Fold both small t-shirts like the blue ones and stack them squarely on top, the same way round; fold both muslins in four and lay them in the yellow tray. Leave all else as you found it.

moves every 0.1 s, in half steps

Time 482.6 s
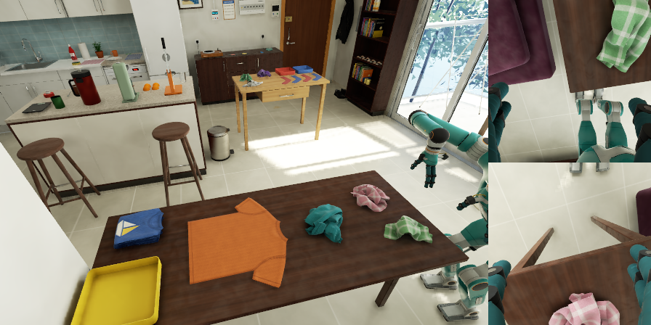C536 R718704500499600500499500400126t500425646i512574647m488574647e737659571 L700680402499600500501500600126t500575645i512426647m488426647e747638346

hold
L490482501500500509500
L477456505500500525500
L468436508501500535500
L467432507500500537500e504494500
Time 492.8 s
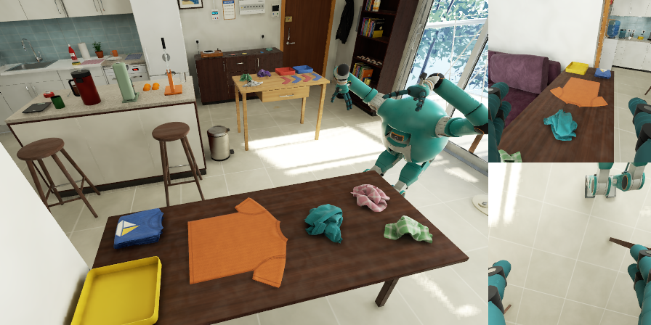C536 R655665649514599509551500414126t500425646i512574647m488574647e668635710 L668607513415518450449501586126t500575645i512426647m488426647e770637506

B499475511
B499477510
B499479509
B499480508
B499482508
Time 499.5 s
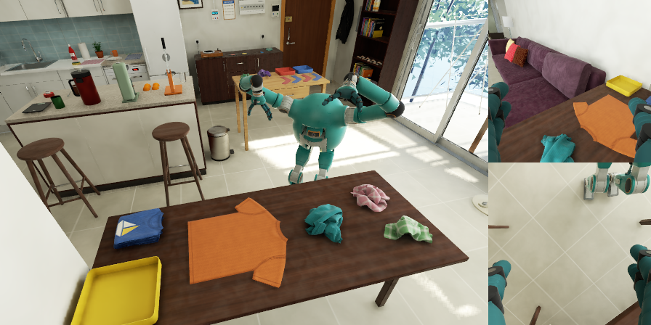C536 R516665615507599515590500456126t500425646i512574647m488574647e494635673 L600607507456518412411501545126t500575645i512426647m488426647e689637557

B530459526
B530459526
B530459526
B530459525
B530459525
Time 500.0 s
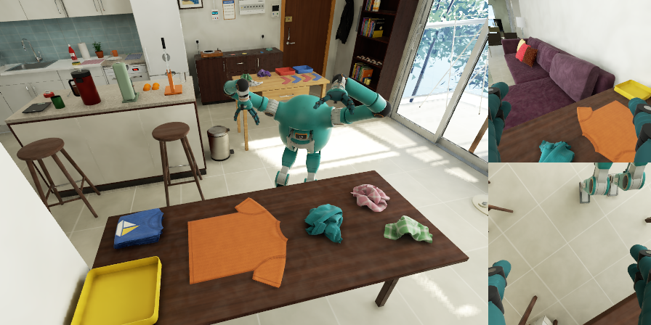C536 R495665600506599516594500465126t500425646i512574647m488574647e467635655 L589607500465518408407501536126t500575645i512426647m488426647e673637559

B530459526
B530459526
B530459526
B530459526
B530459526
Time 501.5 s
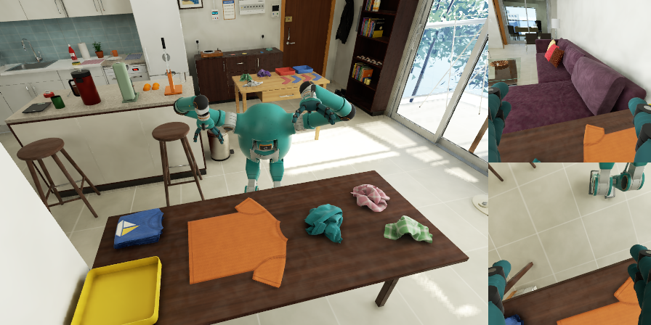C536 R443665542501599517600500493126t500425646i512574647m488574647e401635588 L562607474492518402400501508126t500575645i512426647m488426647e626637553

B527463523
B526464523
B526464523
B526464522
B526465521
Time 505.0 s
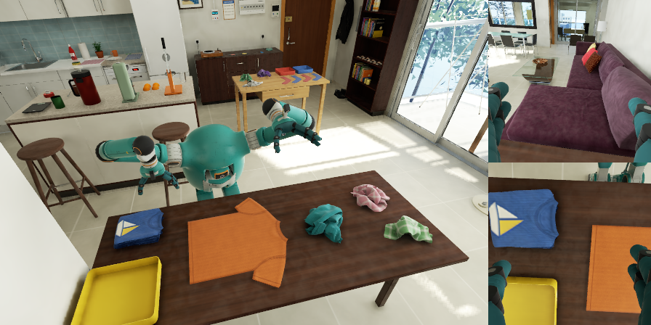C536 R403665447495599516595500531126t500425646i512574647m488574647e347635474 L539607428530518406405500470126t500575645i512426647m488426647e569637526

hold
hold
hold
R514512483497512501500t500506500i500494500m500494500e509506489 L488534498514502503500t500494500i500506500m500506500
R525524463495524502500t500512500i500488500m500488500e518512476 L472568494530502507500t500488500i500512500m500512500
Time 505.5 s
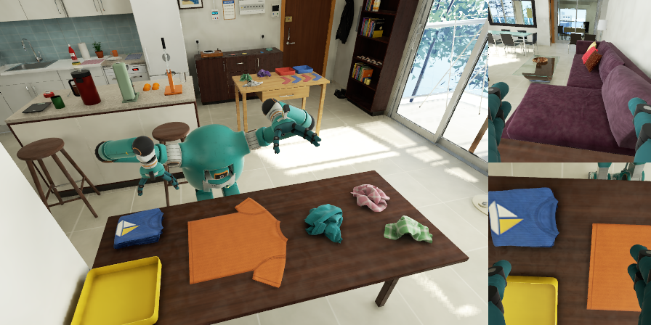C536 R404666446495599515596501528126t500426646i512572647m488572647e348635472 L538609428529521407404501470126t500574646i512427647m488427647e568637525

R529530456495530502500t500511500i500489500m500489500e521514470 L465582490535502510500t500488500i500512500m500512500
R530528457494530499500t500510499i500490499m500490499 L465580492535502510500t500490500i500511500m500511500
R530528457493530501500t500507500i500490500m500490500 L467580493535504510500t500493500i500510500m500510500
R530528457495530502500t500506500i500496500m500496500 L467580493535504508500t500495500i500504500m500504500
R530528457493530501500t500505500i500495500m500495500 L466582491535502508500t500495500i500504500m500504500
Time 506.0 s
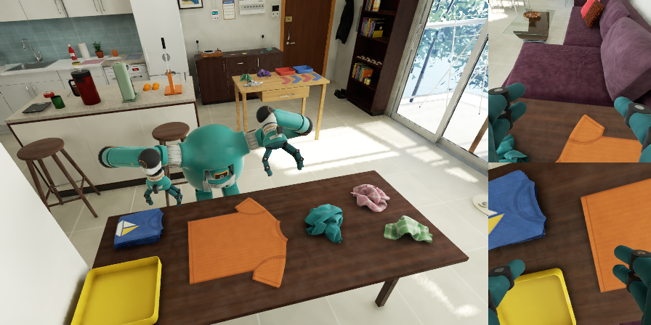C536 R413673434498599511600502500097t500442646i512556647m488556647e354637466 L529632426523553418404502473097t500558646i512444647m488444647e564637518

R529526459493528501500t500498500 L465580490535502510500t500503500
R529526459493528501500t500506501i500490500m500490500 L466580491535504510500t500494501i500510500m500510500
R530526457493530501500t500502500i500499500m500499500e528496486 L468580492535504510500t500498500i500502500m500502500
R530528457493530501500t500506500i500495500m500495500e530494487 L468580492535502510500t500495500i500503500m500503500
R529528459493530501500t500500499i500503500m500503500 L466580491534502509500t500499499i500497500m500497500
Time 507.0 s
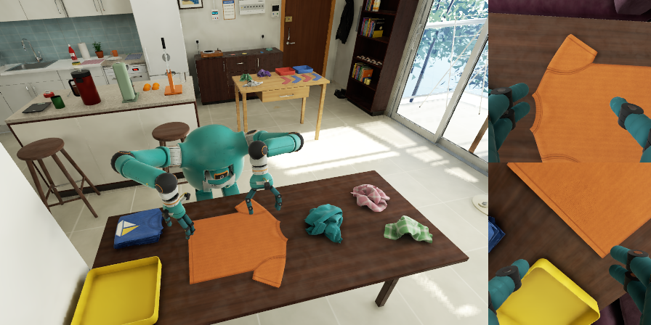C536 R430688411500600501585501448089t500446645i512552647m488552647e371638456 L510677422507594466402500479089t500554645i512448647m488448647e550647497

L494516499508500502500
R500498500498502499500
R499498502
hold
L500500500
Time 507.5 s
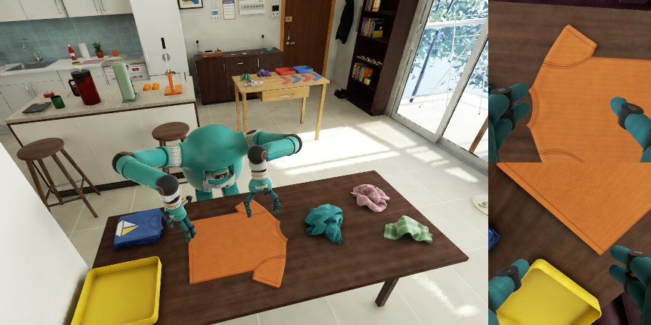C536 R430689410500600500583500445089t500446645i512552647m488552647e372639456 L510679422506595470402500479089t500554645i512447647m488447647e549648496

hold
R503510495500506500500t500510500i500492500m500492500 L501512489t500491500i500507500m500507500
R508528482500520500500t500514500i500489500m500489500 L505536471498500499500t500487500i500511500m500511500
R512542470500532500500t500512500i500489500m500489500 L506556455i500511500m500511500
R513546468500536500500i500488500m500488500e526510487 L506560451498500499500t500493500i500511500m500511500
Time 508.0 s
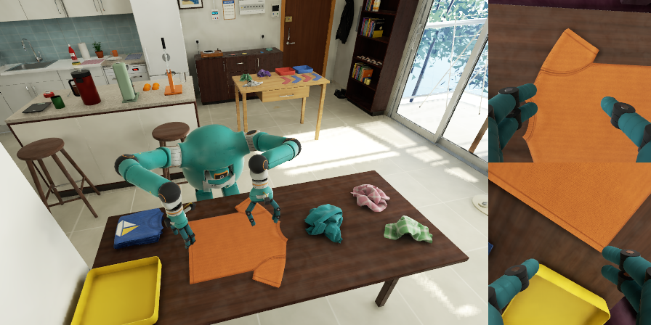C536 R432695406500600500573500432067t500458646i512542647m488542647e374641454 L511687415507595469402500479068t500542645i512457647m488457647e548651494

R514544471500534500500t500503500i500488500m500488500 L506556451496500500500i500512500m500512500
R515542472498534499500t500503500i500488500m500488500 L505556453t500497500i500510500m500510500
R514544471498536499500t500509500i500488500m500488500 L505560453t500492500i500505500m500505500
R513546468497536501500t500512500i500495500m500495500 L505558453496500498500t500495500i500503500m500503500
R513546468499534502500t500512500i500495500m500495500 L505558453t500495500
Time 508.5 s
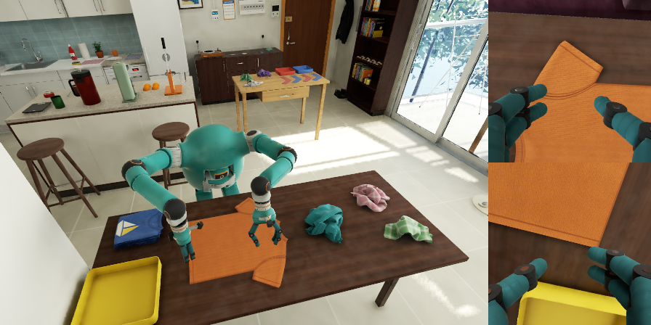C536 R436707398499600500547500412042t500468646i512528647m488528647e382645450 L512703402507594467402500479051t500536646i512468647m488468647e542660488

R514544471500534500500t500505499i500494499m500494499 L505556453496500500500t500499499i500502499m500502499
R514542471498534499500t500503500i500498500m500498500 L505558453t500494499i500506499m500506499
R514544471498534499500t500506499i500495499m500495499e532522488 L506558451t500498500i500502500m500502500
R511540476498526499500t500513497i500492498m500492498e525518491 L505552462496500498500t500494499i500504499m500504499
R507532488498512499500t500501500i500501500m500501500e513514493 L504538477t500500501i500498500m500498500
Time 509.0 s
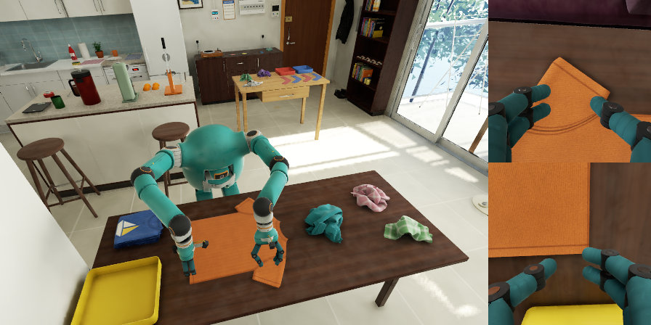C536 R439718391500600500521500402023t500480644i512520646m488520646e390651446 L514717391508593465402500479041t500530645i512472646m488472646e533668482

R502528496e504508497 L503528490
R502526501500500500500e502510496 L501526494
R500526500t500497501 L502526492499500502500t500501500
R501528498 L502528492
R501528498 L501528494
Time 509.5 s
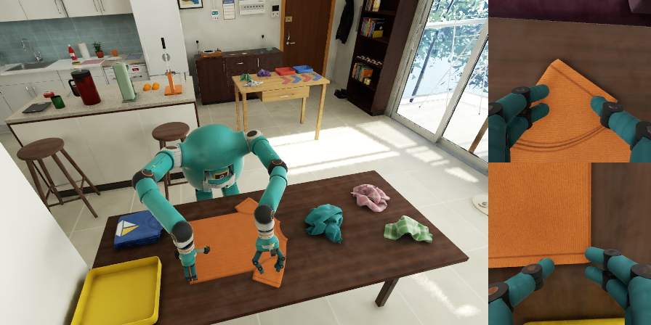C536 R440726390500600500520500402033t500474645i512525646m488525646e391655445 L514725389507593465402500479045t500532646i512470646m488470646e531673481

R503526499 L499526493
R500522500 L501522494
hold
hold
hold
hold
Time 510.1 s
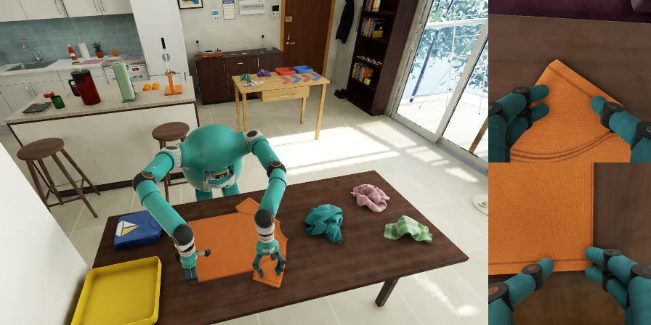C536 R440729390500600500520500402034t500474646i512525646m488525646e391657445 L514728388507593465402500479045t500532645i512470646m488470646e530675481

R500504500 L498504499
R500508500 L498510499
R500510500 L500514500
R502510501 L500512500
R502512501 L500512500
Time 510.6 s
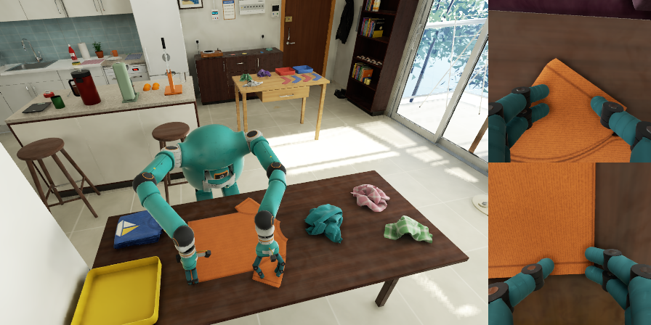C536 R440731390500600500520500402034t500474646i512525646m488525646e391658445 L514731387507593465402500479045t500532645i512470646m488470646e530676481

R500510500 L500512500
L500508500
hold
Rt500499500 Lm500499501
hold
L500506500501500498500
L500508500503500490500
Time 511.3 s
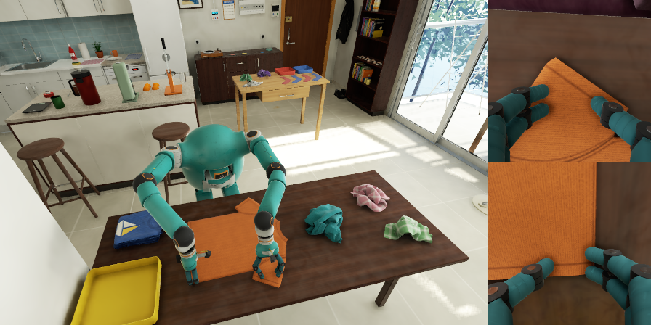C536 R440732390500600500520500402033t500474645i512525646m488525646e391658444 L514731388508593465402501480045t500532645i512470646m488470646e529677480

L498508499504500484500
Lm500498501
R500504500 L500506500500500496500m500498501
L502506501501500498500
hold
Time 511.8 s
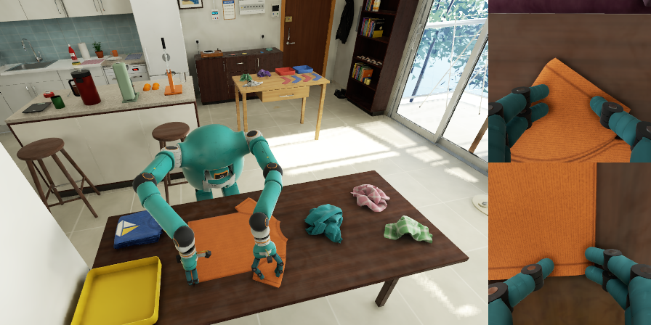C536 R440732390500600500520500402034t500474645i512525646m488525646e391658444 L514732387515593466402508480045t500531645i512470646m488469647e526676479

Rt500499501i500501501m500501501
Rt500503500i500497500m500497500 Lt500497500i500504500m500504500
R499504502t500504500i500495500m500495500 Lt500496500m500506499
R498504504t500505500i500495500m500495500 Li500504500
R498504504t500505500i500495500m500495500 Lt500496500i500504500m500506499
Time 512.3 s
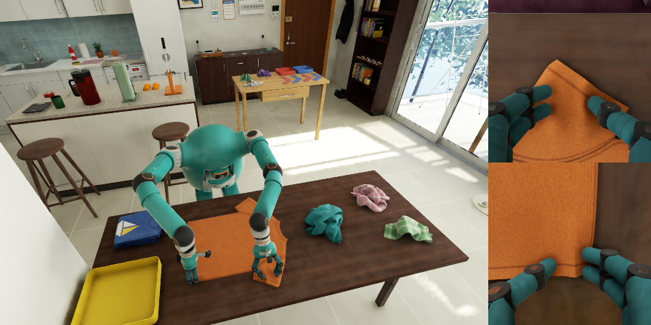C536 R440732391500600500520500402026t500478645i512521647m488521647e391658444 L514732387515593466402508480038t500528645i512473646m488473646e525676479

R500504504t500505500i500495500m500495500 Lt500496500i500504500m500505500
R499504506t500505500i500495500m500495500 Lt500496500i500504500
R497504505t500505500i500495500m500495500 Lt500496500i500504500m500504500
R497504505t500505500i500495500m500495500 Lt500496500i500504500m500504500
R497504505t500505500i500495500m500495500 L503506499t500496500i500504500m500504500
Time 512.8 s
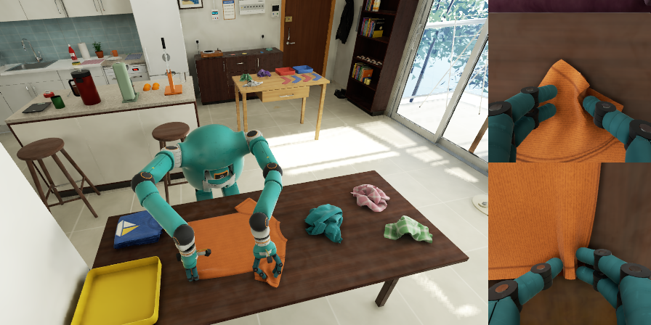C536 R440732392500600500520500402012t500485645i512514647m488514646e389657445 L514732388515593466402509480027t500523645i512479646m488478646e525676479

R497504505t500505500i500495500m500495500 Li500504500m500504500
R497504505t500505500i500495500m500495500 Lt500496500i500504500m500504500
R498504504t500505500i500495500m500495500 L500506500i500504500m500504500
R498506504t500505500i500495500m500495500 Lt500496500i500504500m500504500
R498506504t500505500i500495500m500495500 Lt500496500i500504500m500504500
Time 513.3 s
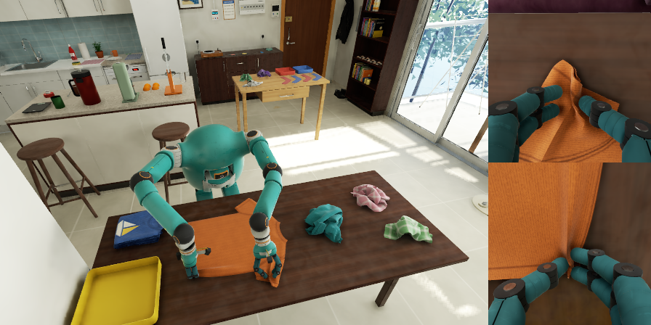C536 R439732394500600500520500402001t500491646i512509647m488508647e388657445 L514732388515593466402509480018t500518645i512485646m488482646e525676479

Rt500505500i500494500m500495500 Li500504500m500504500
Rt500506500i500494500m500494500 Lt500496500i500504500m500504500
Rt500502499i500493499m500493499 Lt500496500i500504500m500499500
Rt500508496i500493497m500494497 Li500504500
Rt500518491i500486493m500486493 Lt500496500i500504500
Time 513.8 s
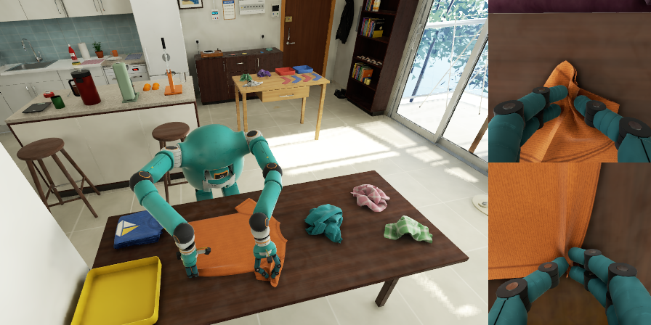C536 R439732394500600500520500402000t500490647i512506648m488506648e388656445 L514732388515593466402509480010t500513645i512490646m488483646e525676479

Rt500527486i500480490m500480490 Lt500496501i500504501
Rt500529484i500478489m500478489 Lt500496500i500504500m500498501
Lt500495500i500505500
Lt500494500i500506500
Rt500527484 Li500505500
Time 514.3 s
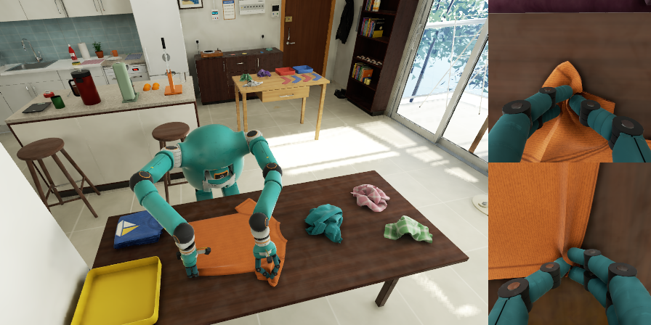C536 R439732394500600500520500402000t500492646i512506647m488505647e388657445 L514732388515593466402509480002t500508646i512495648m488482646e525676479

Lt500494500i500505500
Lt500497499i500503499m500499501
R498504499i500479489 L502502501t500488494i500511495m500507498
R498494499496500500500 L503484504497500501500t500479488i500519490m500515495
R499484502491500500500e485476510 L501460507493500501500t500474484i500522488m500519493
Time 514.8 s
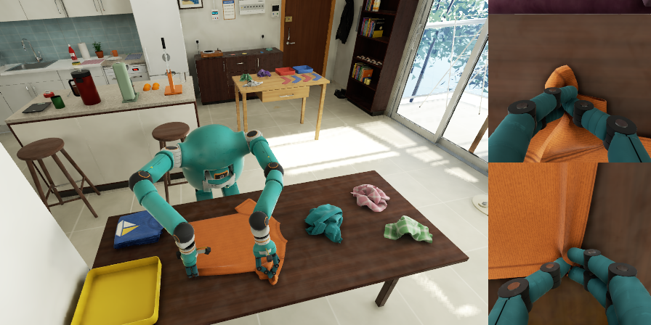C536 R439731394500600498520498402000t500493646i512506647m488505647e387656445 L514729388515592465402508480000t500498642i512502645m488489644e527676480

R497478505488500498500 L500448512491500500500t500486492i500514493m500510497
R498478508488500498500 L497450519493500501500t500493496i500509496m500504499
R496480507489500499500 L495454525493500501500t500491495i500510495m500505498
R500482509490500497500 L494456531493500501500t500488493i500512494m500507497
R498484512490500497500 L493460537493500501500t500487491i500510493m500509496
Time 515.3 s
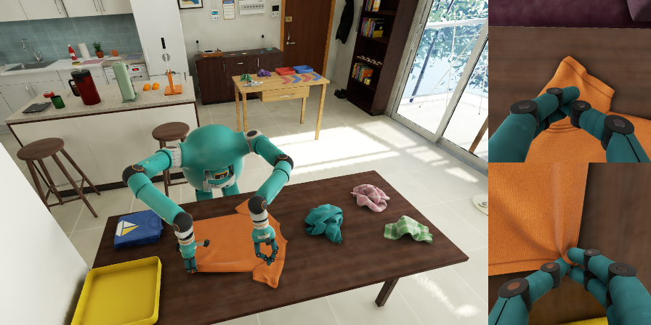C536 R439725396503599487520487403000t500493646i512506647m488505647e382650448 L513716394515589458402507479000t500497642i512503645m488491644e538668484

R498484512488500498500 L490464543493502501500t500485489i500512491m500511495
R497486514488500498500 L489470549493502501500t500486490i500512492
R497488514489500499500 L490472552493500501500t500491494i500508495m500506497
R496490516489500499500 L491476554494500499500t500498498i500502499m500501500
R498492517490500497500 L490482556494500499500t500504501i500497501m500496502
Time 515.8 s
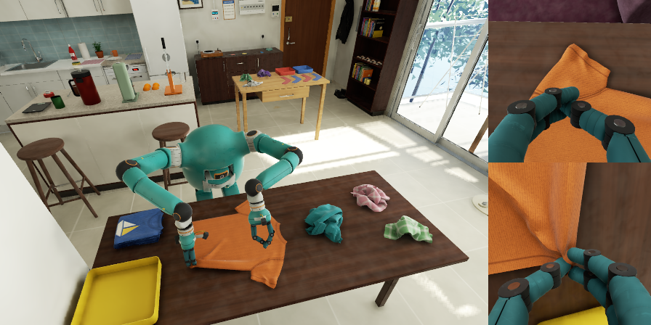C536 R438722399505597476520476405000t500493646i512506647m488505647e375646451 L510709408515586451402505480000t500498642i512502644m488491644e550662492

R497494519490500497500 L488488559493500501500t500506502i500495502m500494502
R495496518488500498500e483482514 L488494559493500501500
R497498519488500498500e483484514 L487500561493500501500t500505501
R498500517490500497500 L487502557493500501500t500505501i500495502e524492522
R497502510 L492502535e515492515
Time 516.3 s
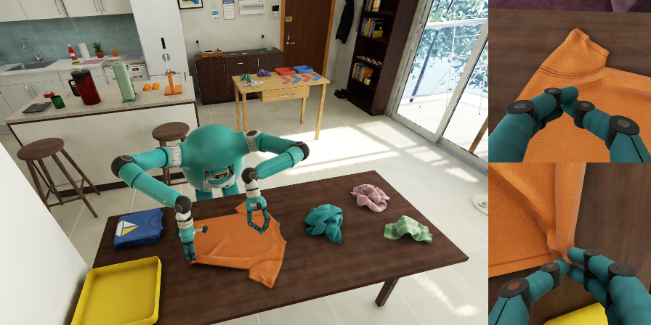C536 R437721404507594467519466408000t500493646i512506647m488505647e370642454 L507707423514582444402503479000t500500641i512501644m488486646e559660499

L499502511t500505501i500494502e503496504
Lt500505502
Lt500505502i500493503
Lt500506502
R502500501 Lt500509503i500490504m500502501
R505500503499498502500 L504500505t500509503i500490504 B501500498
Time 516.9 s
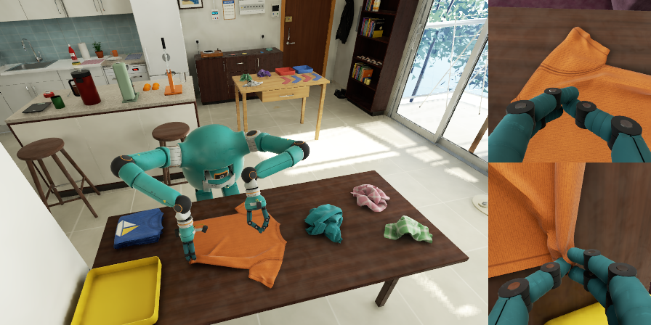C536 R437721404507594467519466408000t500493646i512506647m488505647e370642455 L507708424514582445402503479000t500501641i512501644m488486646e559660500

R511500504 L510500510500498500500t500510503m500503501 B502500495
R519500506500496500500 L517500514500496500500i500489504m500504500 B504500491
R526500507500494500500 L522500519500494500500t500510503m500505500 B505500488
R531500510500494500500 L525500525500494500500t500509502i500492503m500505500 B506500485
R535500510500494500500 L529500530500494500500t500510501i500498501m500505500 B507500482
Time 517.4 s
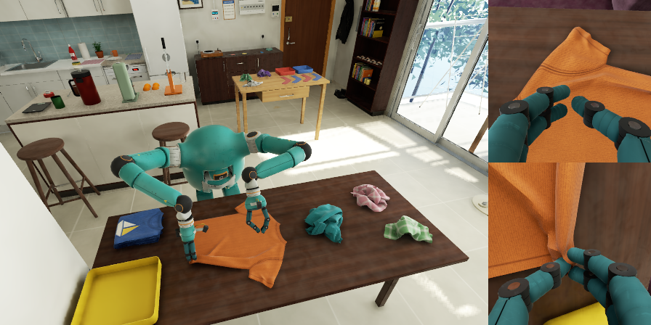C536 R437721404506594467519466408000t500493646i512506647m488505647e370642454 L507707424515582445402503479003t500512643i512492648m488491647e562659497

R541500513501492498500 L533500532500492500500m500502500 B507499480
R542502514501490498500 L536500534500490500500t500496497i500508496m500505497 B508499479
R541502516500490500500 L535500535501490498500t500483493i500515492m500511494 B508500479
R542500514500492500500e531492494 L535500535500492500500t500477489i500519489m500516491 B508500478
R542500514500492500500 L537502536500492500500t500483492i500514492m500512493 B508500479
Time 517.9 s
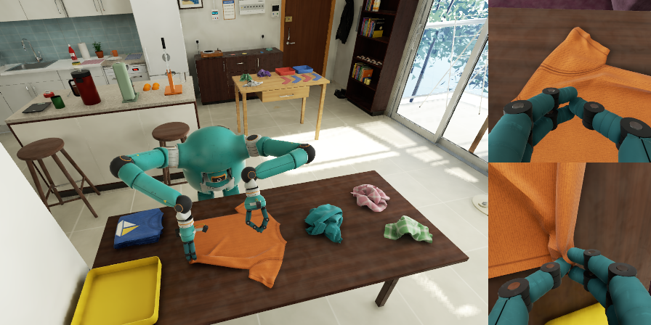C536 R437721404507594467519466408000t500493646i512506647m488505647e370641454 L507707424515582444402503479000t500506640i512501643m488500643e565659492

R539498512498492499500 L534500534500492500500t500491496i500508496m500507496 B508500480
R535500510500492500500 L529500530503492499500t500498500i500503499m500502499 B507500482
R531500510500494500500 L525500525502494501500t500504502i500498501m500497501 B506500484
R525500509500496500500 L521500521500496500500t500509504i500494503m500493503 B505500487
R518500508500496500500 L515500515500496500500e512494516 B504500490
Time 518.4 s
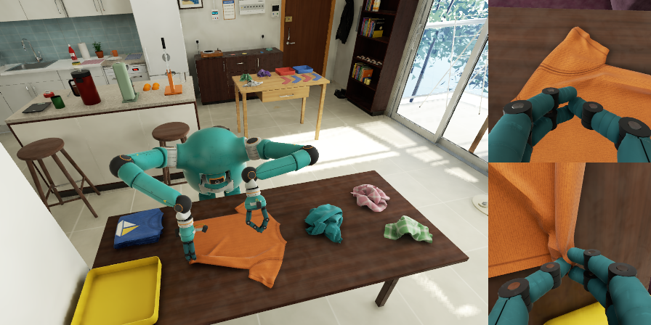C536 R437721404507594467519466408000t500493646i512506647m488505647e370641453 L507707424514582445402503480000t500509641i512499644m488498644e567659487

R511500504 L509500509e504492509 B502500494
L504500505t500494498i500505498m500504499
Lt500484492i500513493m500512494
Lt500480490i500516491m500515492
Li500512493m500511494
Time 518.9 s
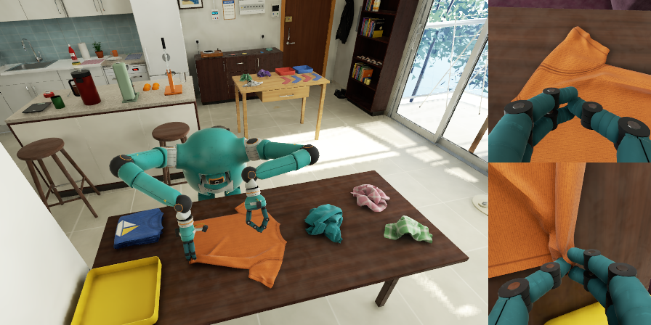C536 R437721404507594467519466408000t500493646i512506647m488505647e370641453 L507707424514582445402503480000t500506640i512501643m488500643e567658487

Lt500493497i500506497m500505498
Lt500500501i500502500m500500501
Lt500506503i500497502m500495502
Lt500508503i500496502m500494502
Lm500496502
Lt500501500i500501500m500501500
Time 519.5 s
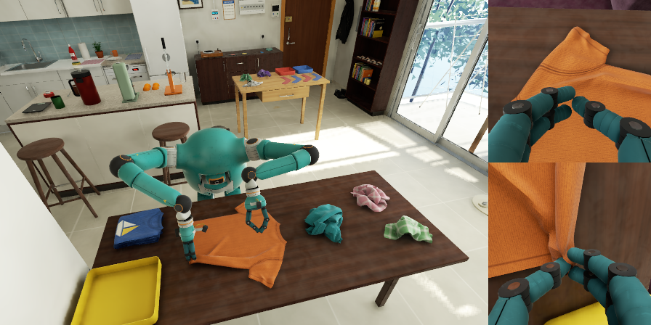C536 R437721404507594467519466408000t500493646i512506647m488505647e369641453 L507708424514582445402503480000t500512643i512497645m488495645e567658487

Lt500489495i500509496m500509496
Lt500480490i500515492m500515492
Li500514492m500513493
L500502491503490504500t500490495i500507496m500506497
L500506479509478509500t500505501i500491501m500491502
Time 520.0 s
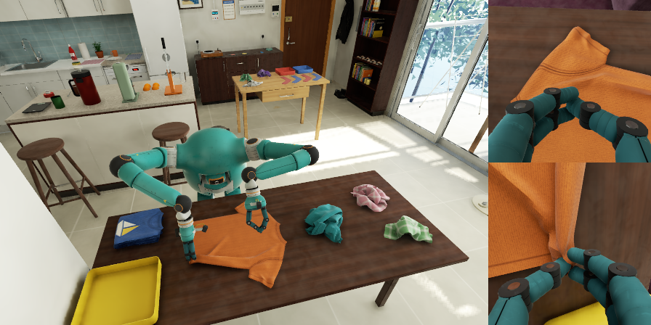C536 R437721404507594467519466408000t500493646i512506647m488505647e369641453 L507708423515583446403502477000t500505641i512501644m488500643e566658486

L499510472511470513500t500519504i500481503m500484503
L500512470511468513500t500522504i500475503m500477503
L500510470511468513500i500479502m500480502
L501508469511468513500t500508501
L501510469509468512500i500495500
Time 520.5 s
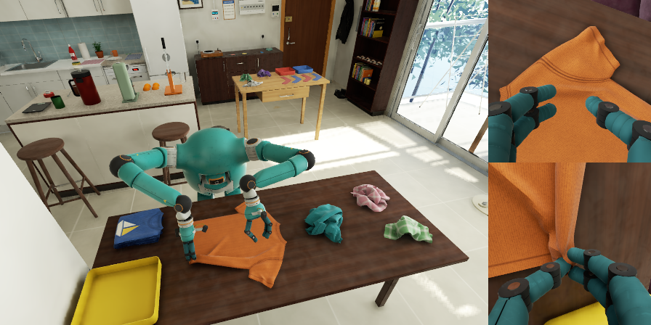C536 R437721404507594467519466408000t500493646i512506647m488505647e369641453 L507710416518590460414495450033t500527645i512476647m488476646e560660479

L500510470509468512500
L500510470511468513500
L500510470511468513500t500499501m500501501
L500510470509470512500
L500510470509470512500m500501500
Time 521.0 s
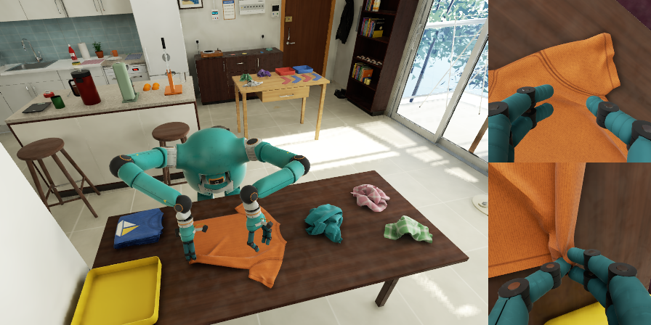C536 R437721404507594467519466408000t500493646i512506647m488505647e369641453 L507713408517595475433492426035t500527646i512475647m488475647e554662472

L503510470511468513500
L503510470511468513500
L500510470509468512500
L500508470509468512500
L500508470511468513500
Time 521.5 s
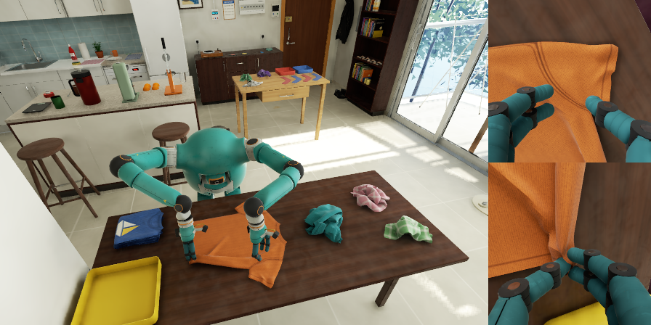C536 R437721404507594467519466408000t500493646i512506647m488505647e369641453 L507716400510599489459494409034t500526646i512475647m488475646e546665467

L503510470511470513500
L503512470509470512500
L503512470509468512500
L501520473507478508500
L500534479503490504500
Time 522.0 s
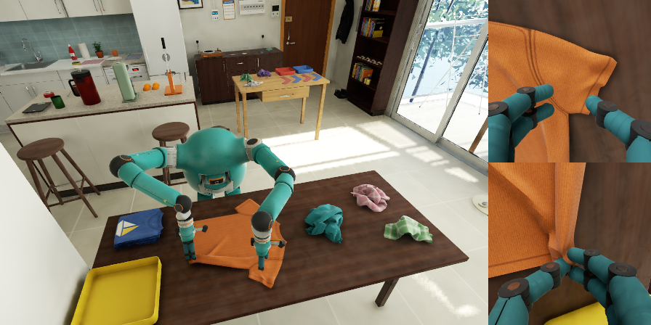C536 R437721404507594467519466408000t500493646i512506647m488505647e369641453 L508720393500600500485501401034t500526646i512475647m488475646e536669461

L502542483
L501544485
L500530488
L500514496
hold
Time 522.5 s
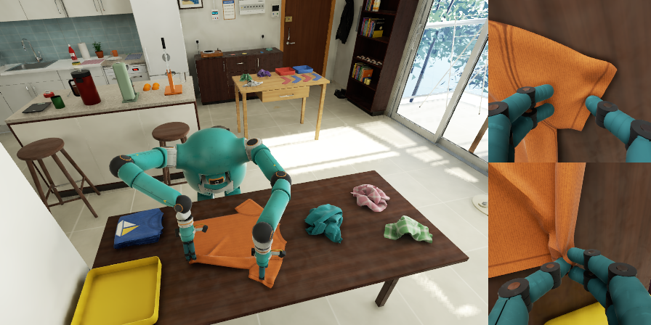C536 R437721404507594467519466408000t500493646i512506647m488505647e369641453 L508729389500600501486501401034t500526646i512475647m488475646e533673460

hold
L500504500
L500510500
L500512500
L500512500
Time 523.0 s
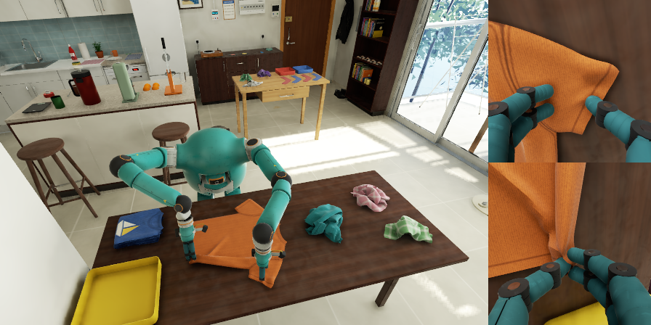C536 R437721404507594467519466408000t500493646i512506647m488505647e369641453 L508730389500600500486500401034t500526646i512475647m488475646e533674460

L500514500
L500512500
L500508500
hold
hold
L501504503t500494500i500505500m500505500
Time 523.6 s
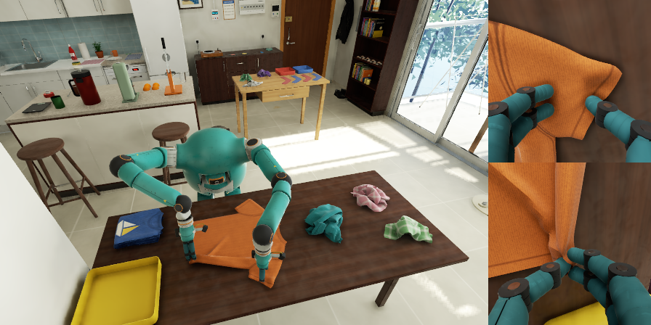C536 R437721404507594467519466408000t500493646i512506647m488505647e369641453 L508732389500600500486500401034t500526646i512475647m488475646e533675460

L500504504
L502504505i500505500
L501504507t500494500i500505500m500505500
L501504507t500495500i500505500m500505500
L501504507t500495500i500505500
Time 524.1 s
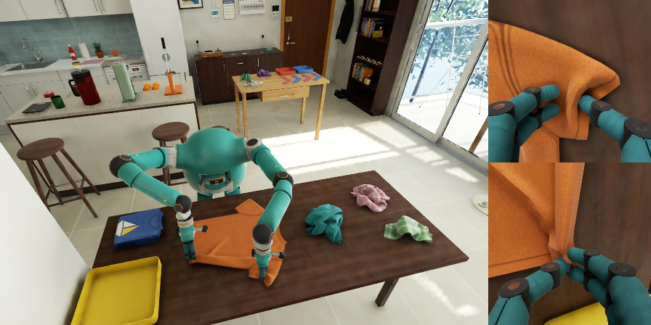C536 R437721404507594467519466408000t500493646i512506647m488505647e369641453 L508732391500600500486500401019t500518646i512481647m488482646e535675460

L501504507t500495500i500505500m500505500
L502504505t500495500i500505500m500505500
L503504506t500495500i500505500m500505500
L502504508t500495500i500505500m500505500
L501504507t500495500i500505500m500505500
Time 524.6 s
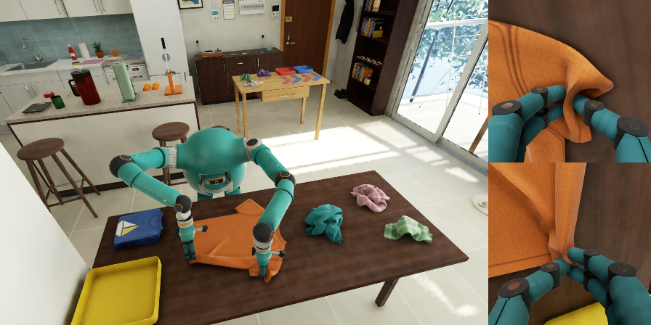C536 R437721404507594467519466408000t500493646i512506647m488505647e369641453 L508732392500600500486500401006t500511645i512488647m488489646e537675461

L502504505t500495500i500505500m500505500
Lt500495500i500505500m500505500
Lt500495500i500505500m500505500
Lt500499500i500506500m500506500
Li500507499m500507499
Lt500497499i500505499m500505499
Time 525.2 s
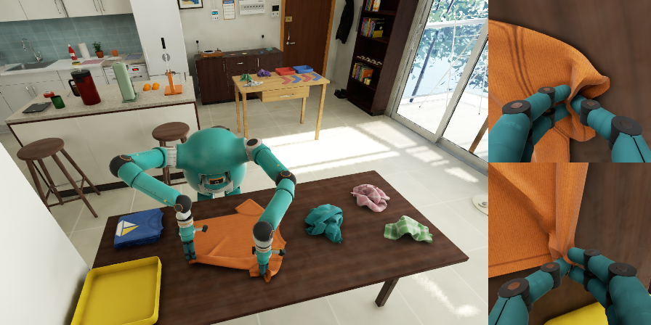C536 R437721404507594467519466408000t500493646i512506647m488505647e369641453 L508732393500600500486500401000t500508647i512494648m488495648e538675462

L500506500t500487495i500509496m500509496
Lt500478489i500515492m500515492
Lt500472483i500521488m500520488
Lt500473484
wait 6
L504486505496498500500e515486506
L507468508492494498500e526472514
L505458512489494499500m500519490
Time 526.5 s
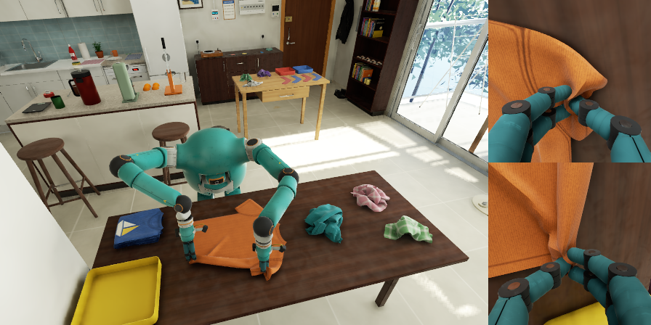C536 R437721404507594467519466408000t500493646i512506647m488505647e369641453 L509728394501600496488496401000t500507646i512494647m488495647e541672463

L500460516491494500500
L498462520491494500500
L497466526492492498500
L497470530492492498500
L496470532489494499500
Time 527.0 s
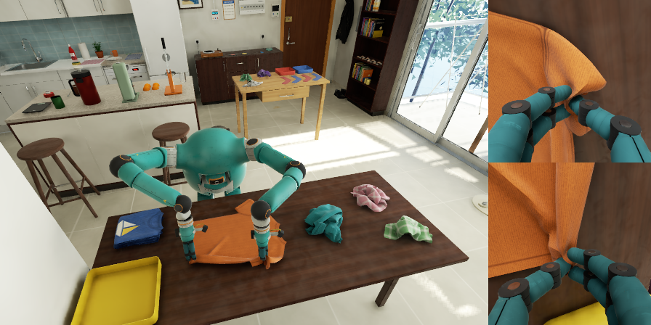C536 R437721404507594467519466408000t500493646i512506647m488505647e369641453 L509718400503599487495487401000t500507646i512494647m488495647e549666468

L496474537489494499500
L496478541491494500500
L495482543491494500500
L494484545491494500500
L493490546491494500500
